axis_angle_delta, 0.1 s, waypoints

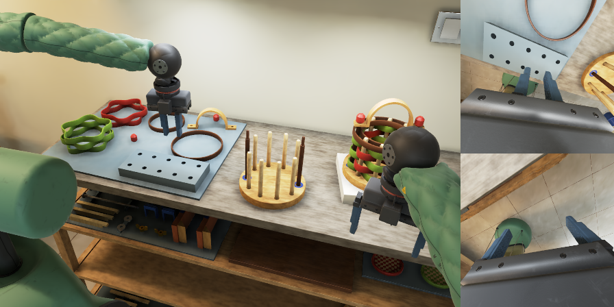R 524 -485 139, 0 0 -100, 0 -100 0, 110. L 612 126 153, 0 0 -100, 36 -93 0, 28. Camera -93 -517 718, 70 44 -57, 53 -85 -1

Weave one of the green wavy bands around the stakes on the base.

right position: 0.0 0.0 0.0; rotation: -0.86 -0.50 0.04 0.1
left position: -0.3 8.4 -1.1; rotation: 0.29 -0.08 0.95 1.9; gripper: 2.8
